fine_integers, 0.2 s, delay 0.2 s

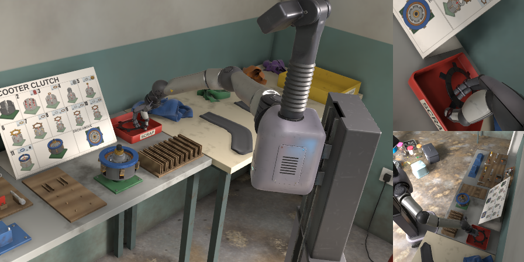R 522 -535 37, -10 6 -99, 86 -50 -12, 26, tips 12 20 104, 19 59 105, 5 58 106, -8 36 47. Base. Camera 282 1123 919, 1 -88 -47, -99 -6 10
52228,-53452,3656,-26322,-15081,861,2584,1236,2019,10443,1939,5924,10528,532,5802,10558,-822,3609,4717,0,0,0

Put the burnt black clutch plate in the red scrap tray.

52213,-53505,1682,-26340,-15087,856,1102,1301,3501,10053,1892,5282,10399,466,4973,10320,-821,3569,4715,-7,14,0
